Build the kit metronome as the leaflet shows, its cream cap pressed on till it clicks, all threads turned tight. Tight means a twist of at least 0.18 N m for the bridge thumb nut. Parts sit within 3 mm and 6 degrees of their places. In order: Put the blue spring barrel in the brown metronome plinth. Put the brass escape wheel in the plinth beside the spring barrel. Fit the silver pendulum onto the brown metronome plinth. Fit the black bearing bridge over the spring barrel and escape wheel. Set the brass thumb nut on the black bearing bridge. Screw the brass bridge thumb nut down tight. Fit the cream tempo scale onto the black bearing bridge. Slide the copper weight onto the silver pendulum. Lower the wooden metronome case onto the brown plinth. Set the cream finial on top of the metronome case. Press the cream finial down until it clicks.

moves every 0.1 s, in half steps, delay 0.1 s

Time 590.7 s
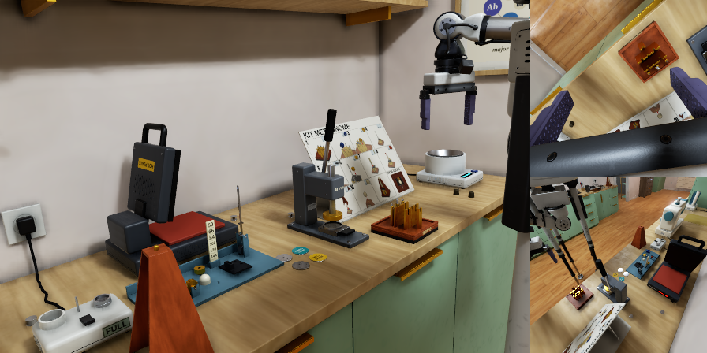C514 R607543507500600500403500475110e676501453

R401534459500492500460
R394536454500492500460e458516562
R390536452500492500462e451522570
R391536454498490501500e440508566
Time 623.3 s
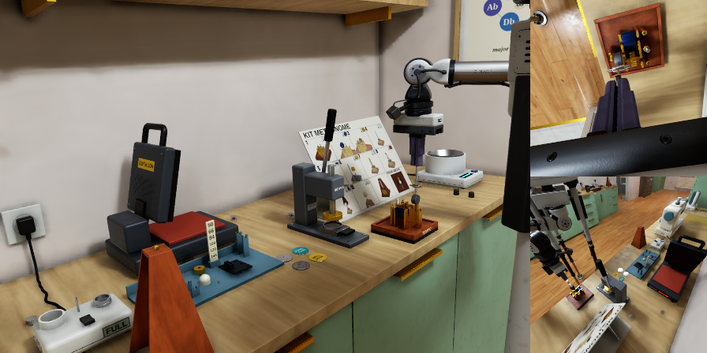C514 R594566514500600500434500575002e671515467

R499530498
R500538500
R500540500
R499538498
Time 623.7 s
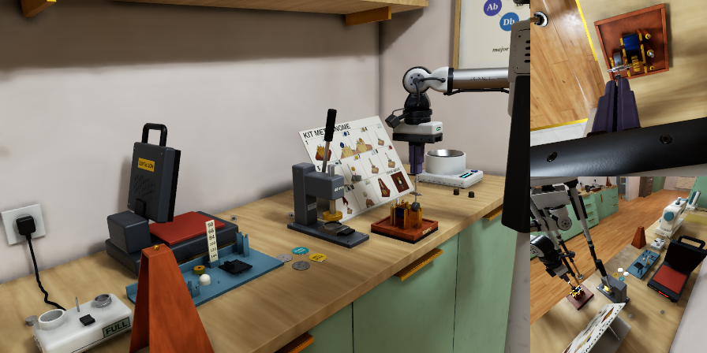C514 R593572513500600500435500576002e671518468

R500534500
R500526500
R500516500
R500512500
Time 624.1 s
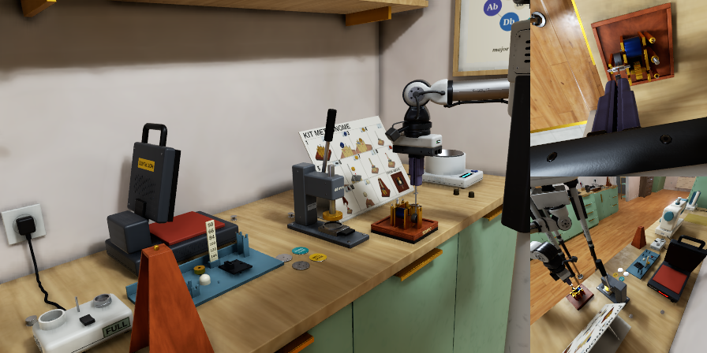C514 R593580513500600500435500576002e671522468

R500512500
R500508500
hold
hold
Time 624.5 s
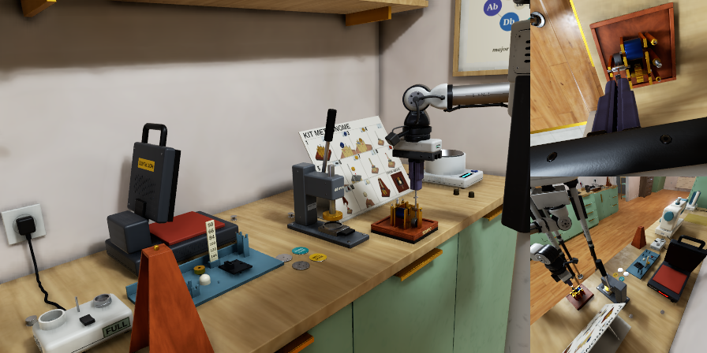C514 R594582513500600500435500576002e671523468

R500500500500500500523
hold
hold
hold
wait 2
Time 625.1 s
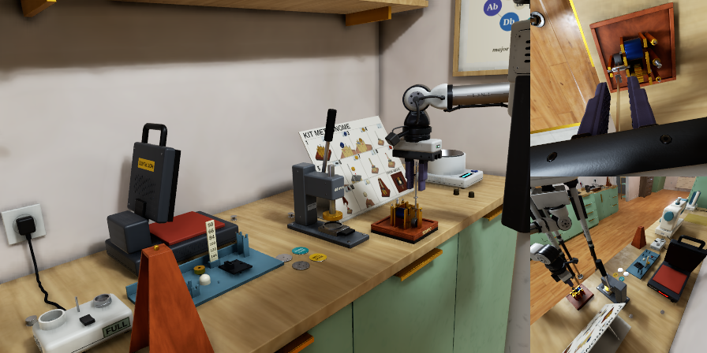C514 R593582513500600500435500576025e671523468

R500492500
R500474500
R500456500
R500446500
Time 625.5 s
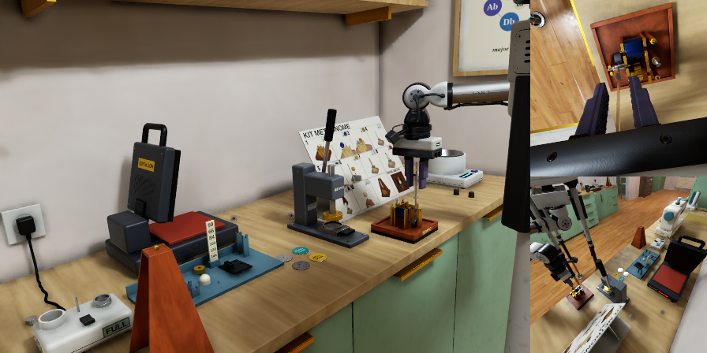C514 R593578513500600500435500576025e671520468

R500440500
R500440500
R500448500
R500458500
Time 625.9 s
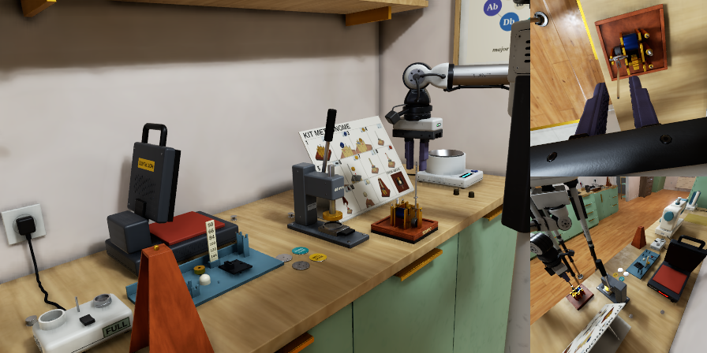C514 R593567513500600500435500576025e670515467

R500474500
R501490502
R501498502
hold
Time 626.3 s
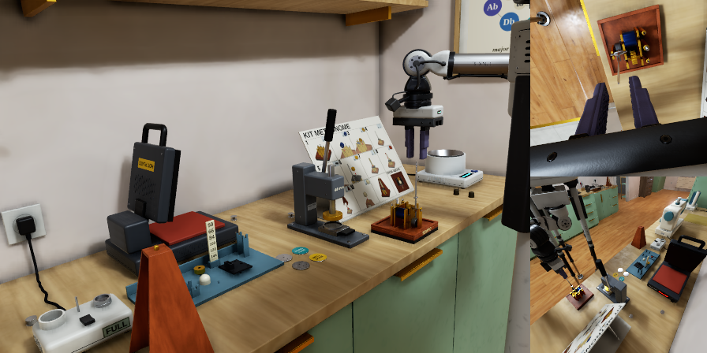C514 R593561513500600500435500576025e670512467

hold
R477506493498500501500
R449512484495500504517
R421520471494500505500
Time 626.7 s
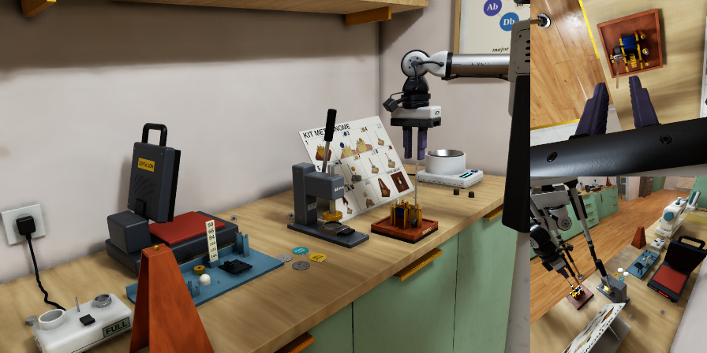C514 R590562512499600499435501576025e669513468

R400526462494502505500
R388530454492502506500
R385530449492502509500
R386530448492502509500
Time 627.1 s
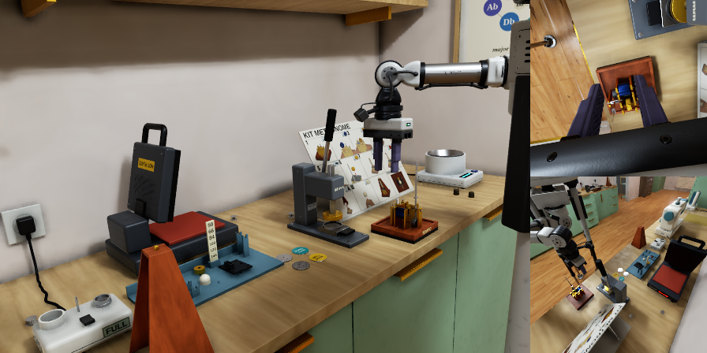C514 R566568502494600493436502576042e655515480

R386532448492502506500
R385534449492502506500
R384536452491502508500
R382536456491502508500
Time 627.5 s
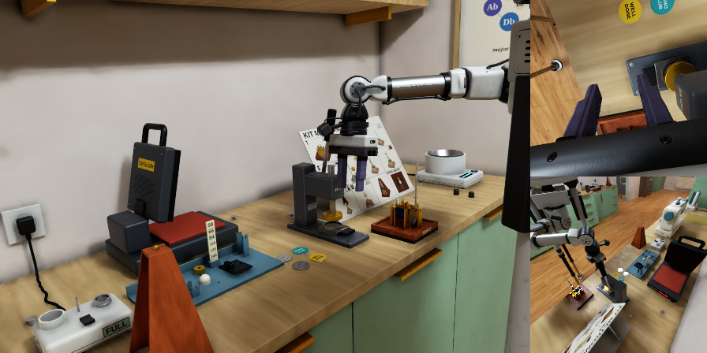C514 R544574493490599488437503577042e641518488

R382538461492502509500
R382540464492502509500
R381542467491502508500
R383542469491502508500
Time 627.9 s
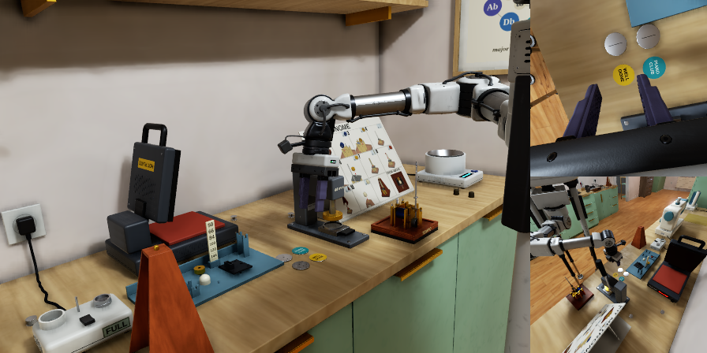C514 R515584484484597480438506578042e614526496

R381542470491504508500
R381542470491504508500
R382540471492502506500
R391540472492502506500
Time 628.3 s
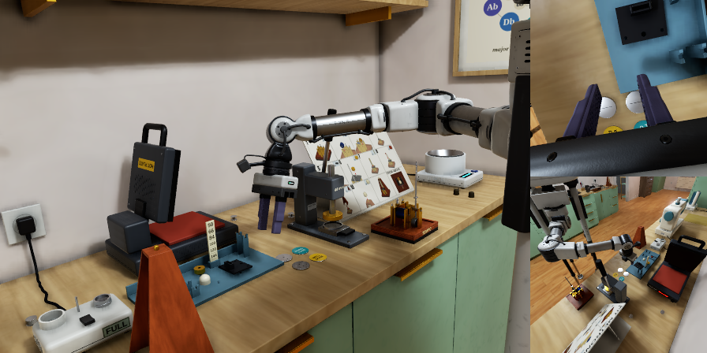C514 R490593477480594474439509579042e591534495

R402536474493502508500
R424526482495502507500
R448516490
R476508496500502503500
